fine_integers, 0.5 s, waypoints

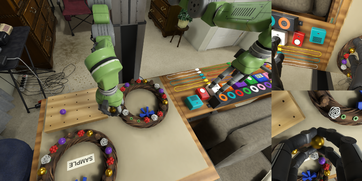R 585 -254 152, 0 -1 -100, 45 89 -1, 0, tips 18 -5 147, 18 7 147, -18 6 147, -18 -7 147. L 644 227 257, 0 1 -100, 19 -98 -1, 126, tips 18 74 147, 18 -74 147, -18 -74 147, -18 74 147. Base. Camera 833 -258 627, -54 22 -81, 30 95 6
58534,-25411,15248,7311,30540,-124,0,1823,-523,14711,1842,710,14698,-1842,598,14684,-1842,-683,14662,64383,22714,25661,-31217,-3006,6,12610,1842,7401,14657,1842,-7407,14654,-1842,-7407,14654,-1842,7408,14653,0,0,0

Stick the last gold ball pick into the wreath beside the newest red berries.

62527,-13916,14119,7181,30569,58,0,1811,-25,14511,1842,109,14442,-1842,5,14455,-1842,-91,14432,64393,22787,25638,-31228,-3007,11,12610,1842,7401,14657,1842,-7408,14653,-1842,-7408,14653,-1842,7408,14653,-1,-1,1
